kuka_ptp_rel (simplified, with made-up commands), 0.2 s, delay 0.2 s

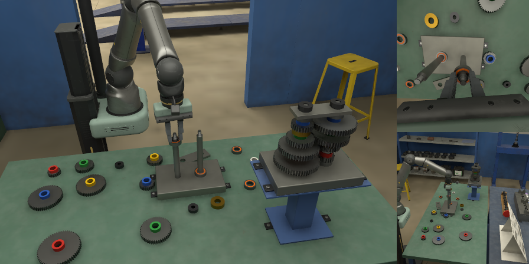R joints 45 24 -30 98 14 61 4, 225 -474 198, 0 -1 -100, -99 -11 0, 24. Torso joints 478. Base. Camera 170 -1362 797, 12 83 -55, 99 -16 -2

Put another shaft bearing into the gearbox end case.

PTP_REL {A1 0.02, A2 0.06, A3 0.02, A4 0.08, A5 0.04, A6 -0.13, A7 -0.04}
GRIP(24.6)
